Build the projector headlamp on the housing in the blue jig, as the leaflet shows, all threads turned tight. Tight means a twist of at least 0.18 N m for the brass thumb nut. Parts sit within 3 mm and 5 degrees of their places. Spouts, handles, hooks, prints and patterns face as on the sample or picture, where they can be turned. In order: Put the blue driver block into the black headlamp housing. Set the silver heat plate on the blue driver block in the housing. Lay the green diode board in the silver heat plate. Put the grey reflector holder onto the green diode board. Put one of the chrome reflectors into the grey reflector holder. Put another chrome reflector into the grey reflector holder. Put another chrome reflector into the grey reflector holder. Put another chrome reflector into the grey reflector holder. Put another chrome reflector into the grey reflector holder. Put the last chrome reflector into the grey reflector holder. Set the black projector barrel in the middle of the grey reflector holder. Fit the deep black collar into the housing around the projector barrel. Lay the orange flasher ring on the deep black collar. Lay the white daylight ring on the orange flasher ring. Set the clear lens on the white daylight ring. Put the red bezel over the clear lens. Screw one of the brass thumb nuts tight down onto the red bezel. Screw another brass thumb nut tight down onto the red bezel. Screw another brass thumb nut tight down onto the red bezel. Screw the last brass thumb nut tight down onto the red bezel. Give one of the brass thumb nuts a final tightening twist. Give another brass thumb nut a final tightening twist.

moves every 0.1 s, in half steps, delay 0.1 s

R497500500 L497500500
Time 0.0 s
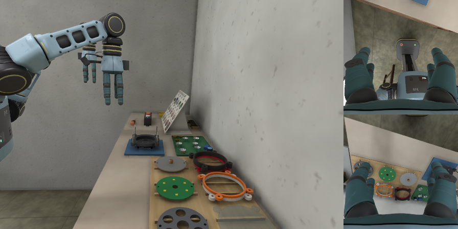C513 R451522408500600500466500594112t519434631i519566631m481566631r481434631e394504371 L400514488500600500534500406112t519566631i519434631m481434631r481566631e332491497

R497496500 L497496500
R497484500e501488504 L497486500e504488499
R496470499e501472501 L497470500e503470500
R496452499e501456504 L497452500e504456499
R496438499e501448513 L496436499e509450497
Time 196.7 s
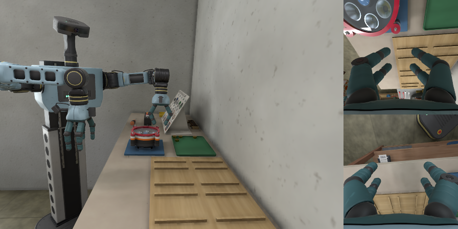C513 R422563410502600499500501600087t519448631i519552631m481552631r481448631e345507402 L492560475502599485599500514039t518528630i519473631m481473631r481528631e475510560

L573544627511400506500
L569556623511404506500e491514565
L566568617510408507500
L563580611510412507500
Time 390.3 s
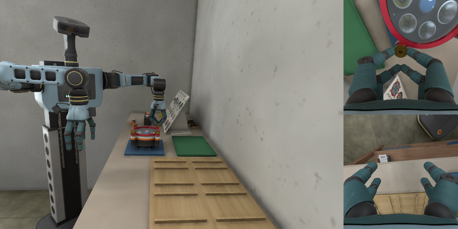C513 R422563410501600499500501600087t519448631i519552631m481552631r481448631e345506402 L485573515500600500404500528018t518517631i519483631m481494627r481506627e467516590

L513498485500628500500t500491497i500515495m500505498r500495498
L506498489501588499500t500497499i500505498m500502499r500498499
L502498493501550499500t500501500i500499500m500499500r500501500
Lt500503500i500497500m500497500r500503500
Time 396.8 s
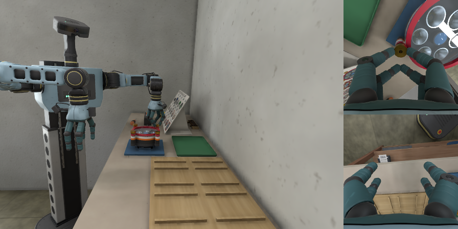C513 R422563410501600499500501600087t519448631i519552631m481552631r481448631e345506402 L481573514500600500416500445018t518517631i519483631m481494627r481505627e467516590

L523500500500658500500i502519492
L523500495501656499500i502519492e504494487
L520500489500654500500i502519492
L517498486500646500500i502519492
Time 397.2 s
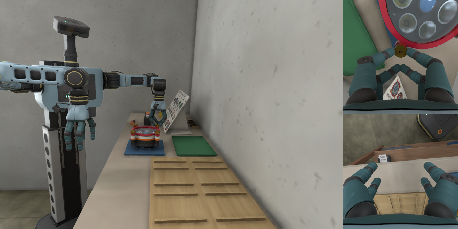C513 R422563410501600499500501600087t519448631i519552631m481552631r481448631e345506402 L485573515500600500404500528018t518517631i519483631m481494627r481505627e467517589

L513498485500628500500t500491497i501515495m500505498r500495498
L507500487499590499500t500497499i500505498m500502499r500498499
Lt500501500i500499500m500499500r500501500
Lt500503500i500497500m500497500r500503500
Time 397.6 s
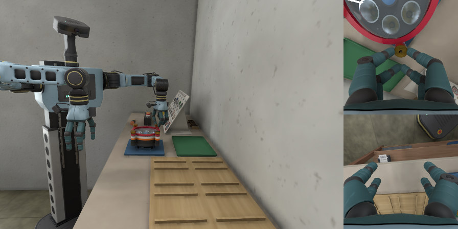C513 R422563410501600499500501600087t519448631i519552631m481552631r481448631e345506402 L488573513500600500446500584019t518518631i519482631m481493627r481506627e468516587

Lt500504500i500495500m500495500r500505500
Lt500508500i500491500m500488502r500513502
Li500494500m500486503r500515503
Lt500503500i500497500m500488503r500513503
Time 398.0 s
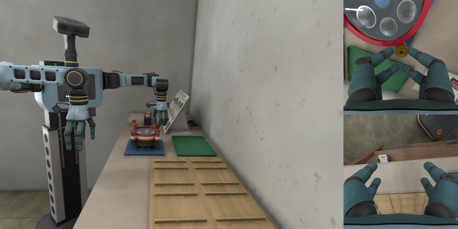C513 R422563410501600499500501600087t519448631i519552631m481552631r481448631e345506402 L488573512500600499453501589029t518523631i519478631m481488628r481511627e469516587

Lm500492502r500508502
Lr500505501
Lm500497501r500503501
hold
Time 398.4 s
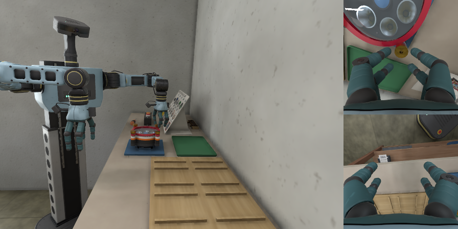C513 R422563410501600499500501600087t519448631i519552631m481552631r481448631e345506402 L488573512500600499453501588035t518526631i519474631m481475631r481525631e469516587

hold
L494498506500464500500
L490498510500428500500
L484498515500388500500
L480498514500366500500
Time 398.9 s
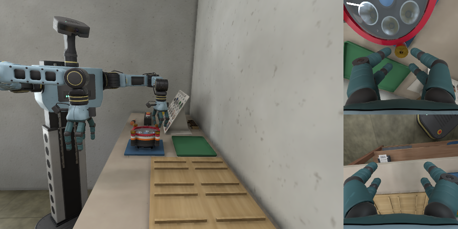C513 R422563410501600499500501600087t519448631i519552631m481552631r481448631e345506402 L487573513500600499441501581035t518526631i519474631m481475631r481525631e468516588

L476498512500352500500e493496510
L474498508500346500500
L473498501500344500500
L475498497500342500500
